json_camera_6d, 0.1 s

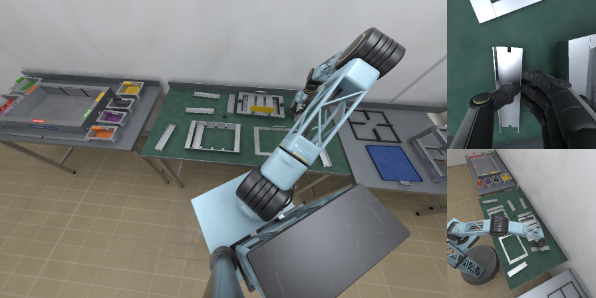R 533 -274 1095, -1 51 86, -91 -35 20, 0, tips 0 -13 175, 30 7 178, 0 8 177, -30 7 178. Base. Camera 836, 0 -51 -86
{"arm": {"position": [0.533, -0.274, 1.095], "rotation": [-0.404, 0.785, -0.469, -0.915, -0.352, 0.199], "gripper": 0.000, "thumb": [0.000, -0.013, 0.175], "index": [0.030, 0.007, 0.178], "middle": [0.000, 0.008, 0.177], "ring": [-0.030, 0.007, 0.178]}, "base": [0.000, 0.000, 0.000]}

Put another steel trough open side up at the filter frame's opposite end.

{"arm": {"position": [0.533, -0.284, 1.077], "rotation": [-0.405, 0.785, -0.469, -0.914, -0.352, 0.200], "gripper": 0.000, "thumb": [0.000, -0.004, 0.172], "index": [0.030, 0.002, 0.176], "middle": [0.000, 0.004, 0.176], "ring": [-0.030, 0.002, 0.176]}, "base": [0.000, 0.000, 0.000]}
